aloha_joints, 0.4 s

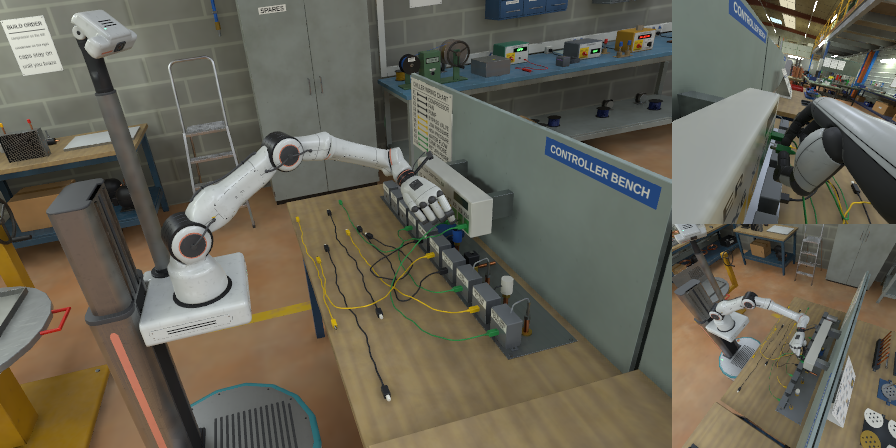R joints -18 57 59 144 -96 -8, 840 3 192, 42 -38 -83, -13 -92 36, 0, tips 23 52 154, 26 81 157, 9 65 88, -15 62 79, -32 60 72. Torso joints 546. Base. Camera 278 -1170 912, 15 87 -47, 97 -22 -11
[-0.320, 0.997, 1.022, 2.512, -1.681, -0.133, 0.00, 0.023, 0.052, 0.154, 0.026, 0.081, 0.157, 0.009, 0.065, 0.088, -0.015, 0.062, 0.079, -0.032, 0.060, 0.072, 0.546, 0.000, 0.000, 0.000]

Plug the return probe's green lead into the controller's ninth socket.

[-0.314, 0.984, 1.041, 2.492, -1.641, -0.175, 0.00, 0.025, 0.062, 0.149, 0.028, 0.071, 0.152, 0.009, 0.064, 0.089, -0.014, 0.062, 0.077, -0.031, 0.060, 0.072, 0.546, 0.000, 0.000, 0.000]
